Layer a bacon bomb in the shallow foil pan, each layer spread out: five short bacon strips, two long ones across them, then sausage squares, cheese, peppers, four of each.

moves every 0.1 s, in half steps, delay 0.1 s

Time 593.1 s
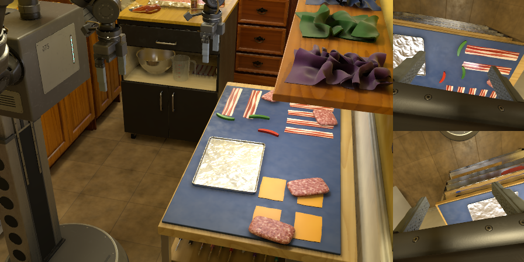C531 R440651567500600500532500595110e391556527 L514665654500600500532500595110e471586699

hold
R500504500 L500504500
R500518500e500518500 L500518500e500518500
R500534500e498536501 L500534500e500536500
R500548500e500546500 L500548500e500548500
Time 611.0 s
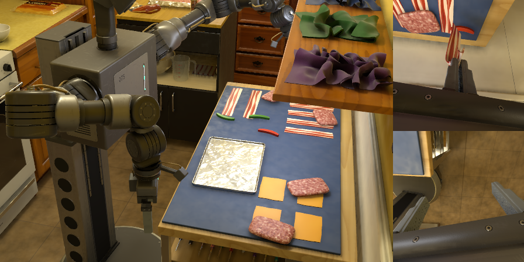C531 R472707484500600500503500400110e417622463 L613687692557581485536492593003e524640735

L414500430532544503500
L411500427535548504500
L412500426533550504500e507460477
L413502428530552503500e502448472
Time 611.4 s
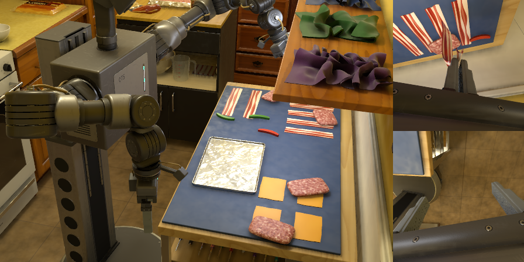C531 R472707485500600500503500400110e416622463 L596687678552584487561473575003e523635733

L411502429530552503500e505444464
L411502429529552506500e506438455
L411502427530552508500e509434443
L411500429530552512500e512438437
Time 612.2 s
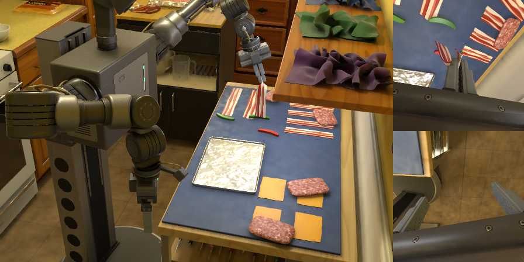C531 R472707484500600500503500400110e417622463 L560688648534594492594466498004e527612712

L411500427519556517500e508460419
L412502426517558517500e506464418
L410500425515560513500
L411500427512558512500
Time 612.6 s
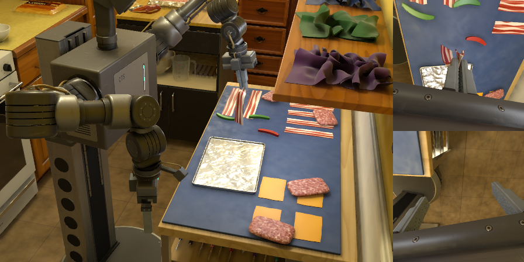C531 R472707484500600500503500400110e417622463 L542688633520598495588480456004e528603696

L411502427511558510500
L412502426510558511500
L410500425507558510500
L411500427507558510500
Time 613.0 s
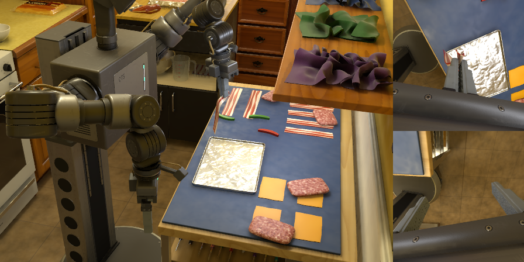C531 R472707484500600500503500400110e417622463 L523688618512599498563491423004e528597677

L413500428507558510500
L415500427505558511500
L418500428503558512500
L433502432502554508500
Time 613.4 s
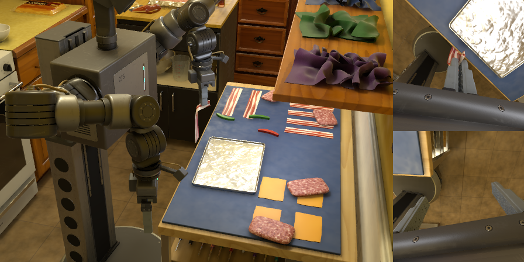C531 R472707484500600500503500400110e417622463 L505688602504600500526499403004e526595657

L453502438501550506500
L480506448499540503500
L497510457498532501500e488504461
L506510475499518498500
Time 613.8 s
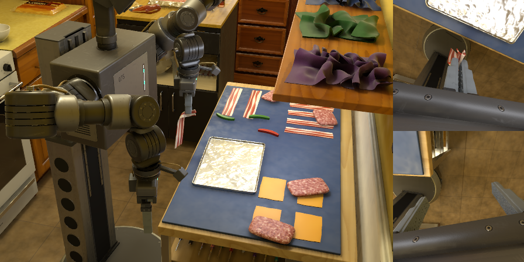C531 R472707484500600500503500400110e417622463 L495689589500600501490501400004e522596642

hold
hold
L499498503498500501500
hold
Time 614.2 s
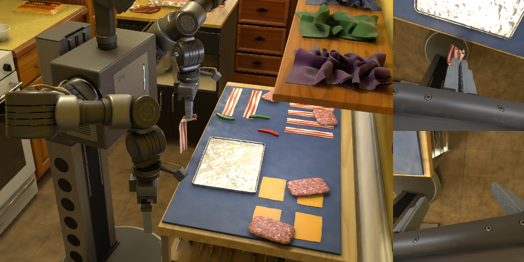C531 R472707484500600500503500400110e417621463 L495690586501600500482501402004e521596639

hold
hold
hold
L500500500
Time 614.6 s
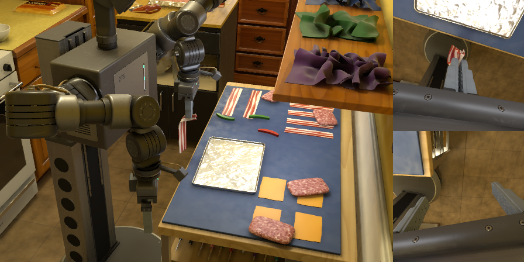C531 R472707484500600500503500400110e417622463 L495690586500600500482500402004e521596640

hold
L504502498
L523512492501504497500
L544524481500508496500
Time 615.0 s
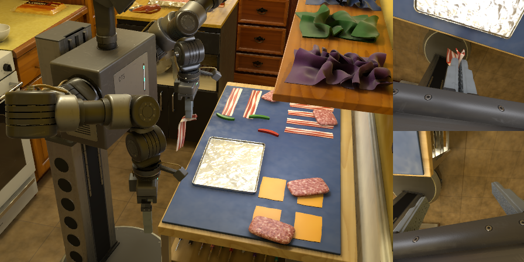C531 R472707484500600500503500400110e417622463 L496690586500600500482500402004e522596639

L561536480497508495500
L568544481497504495500
L572552484
L572556484e527542487
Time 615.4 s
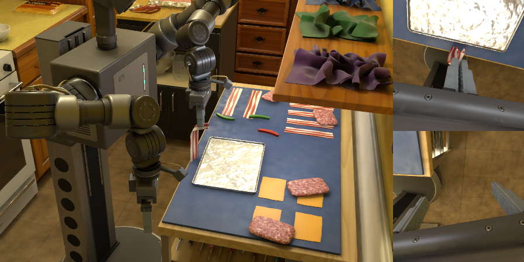C531 R472707484500600500503500400110e417622463 L507697582504600499478500403004e526602637

L572560484500500500500e527544487
L574562483501500502500e531550486
L571562482499500503500e531552486
L570562485499500503500
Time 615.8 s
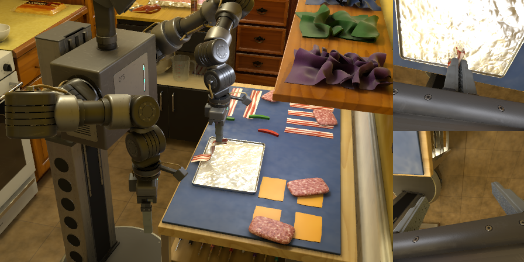C531 R472707484500600500503500400110e416622463 L522710579503600500478500403004e532611634

L568558484501500502500
L564552485501500502500
L554544488
L544534490
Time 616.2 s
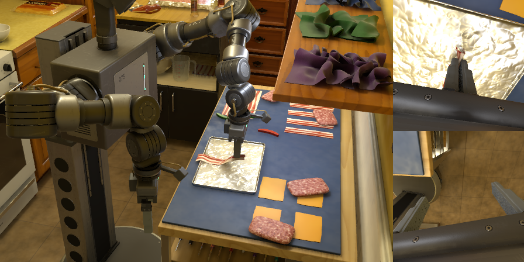C531 R472707484500600500503500400110e417622463 L537722576501600500477501403004e537622631

L533524491
L524518495500500500523
L512508497
hold
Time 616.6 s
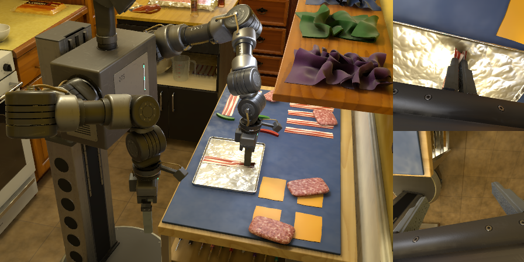C531 R472707484500600500503500400110e417622463 L544728574500600500478500403004e539628629

hold
hold
L500500500
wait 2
L501472502
